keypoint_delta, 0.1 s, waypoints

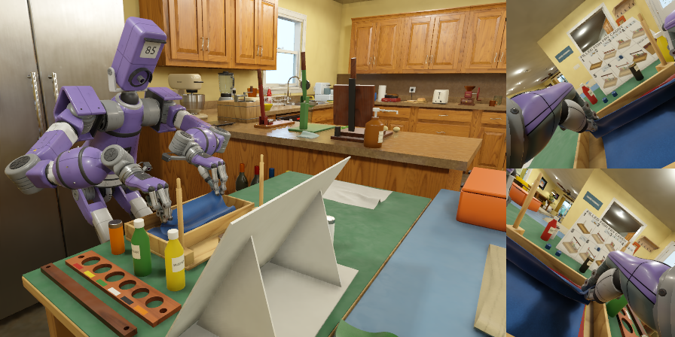R -227 351 811, 34 90 -27, 71 -44 -55, 0, tips 13 40 125, 25 49 125, 6 51 126, -11 43 56. L -104 337 983, 36 89 -28, -71 45 54, 0, tips 14 -40 126, 25 -48 125, 7 -49 126, -10 -43 56. Base. Camera 424, 0 26 97, 100 -1 0

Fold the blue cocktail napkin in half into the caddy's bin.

R496506503489506509496504504t503515495i497493497m499493497r500500500 L493509504492504509493506509t502482494i497506497m499508496r500501500 B500500500
